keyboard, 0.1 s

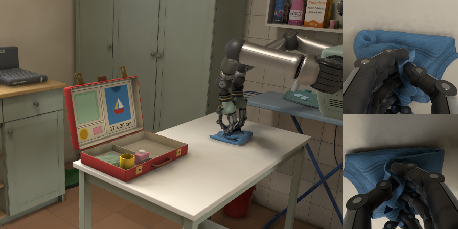R 365 606 1924, 7 99 -15, 82 -15 -56, 5, tips 0 -11 145, 23 -4 144, 0 12 148, -23 2 147. L 308 606 1849, 18 98 -2, -81 16 57, 3, tips 0 12 144, 23 2 144, 0 -9 147, -23 1 146. Base. Camera 662, 2 28 96, 100 -6 0

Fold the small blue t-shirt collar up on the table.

R> a2 r1 w1 i1 j1 z19 thumb 0 -13 1 index 0 14 0 middle 0 11 0 ring 0 12 0 L> a2 j1 z20 thumb 0 13 2 index 0 -12 1 middle 0 -10 0 ring 0 -13 0
